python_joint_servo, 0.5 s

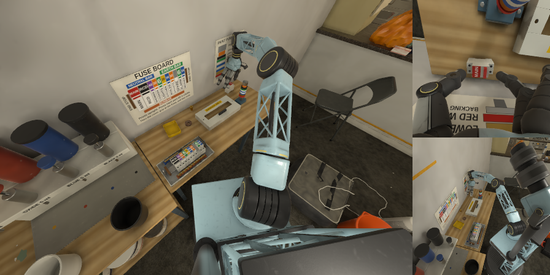R joints 24 63 36 49 -31 77 -124, 945 -146 102, -2 3 -100, -60 80 3, 66, tips 0 -46 175, 30 125 157, 0 44 178, -30 124 157. Torso joints 469. Camera 10 193 757, 55 -8 -83, -15 -99 0
arm.servo_j([0.410, 1.100, 0.636, 0.849, -0.548, 1.344, -2.158])
arm.gripper.move(0.066)
arm.move_thumb(0.000, -0.046, 0.175)
arm.move_index(0.030, 0.125, 0.157)
arm.move_middle(0.000, 0.044, 0.178)
arm.move_ring(-0.030, 0.124, 0.157)
torso.move(0.469)

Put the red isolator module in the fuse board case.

arm.servo_j([0.399, 1.133, 0.624, 0.842, -0.553, 1.314, -2.147])
arm.gripper.move(0.050)
arm.move_thumb(0.000, -0.037, 0.176)
arm.move_index(0.030, 0.125, 0.156)
arm.move_middle(0.000, 0.035, 0.178)
